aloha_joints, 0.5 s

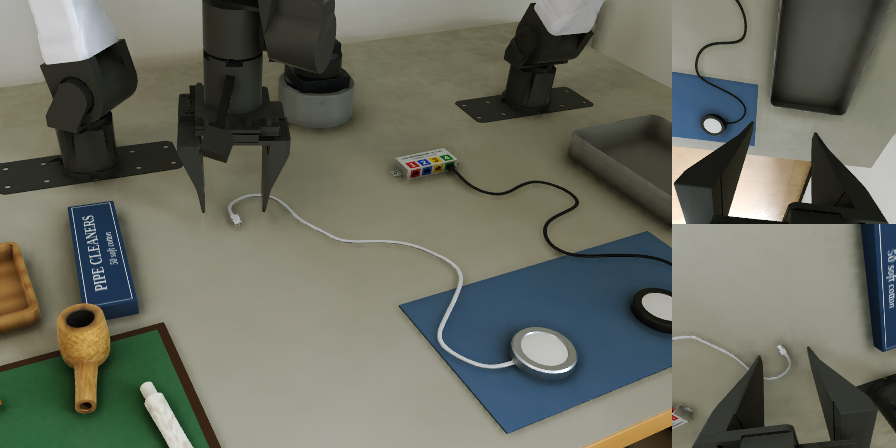R joints 48 -16 140 58 90 -117, 219 -178 27, -3 -2 -100, -25 -97 2, 58. L joints 1 25 73 82 90 1, 398 296 126, 0 0 -100, -2 100 0, 75. Camera 837 -354 439, -75 35 -56, 39 92 6
[0.010, 0.439, 1.270, 1.437, 1.575, 0.026, 1.00, 0.843, -0.279, 2.440, 1.010, 1.564, -2.045, 0.77]

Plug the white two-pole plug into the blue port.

[0.010, 0.439, 1.270, 1.437, 1.575, 0.026, 1.00, 0.864, -0.282, 2.507, 0.932, 1.562, -2.054, 0.35]
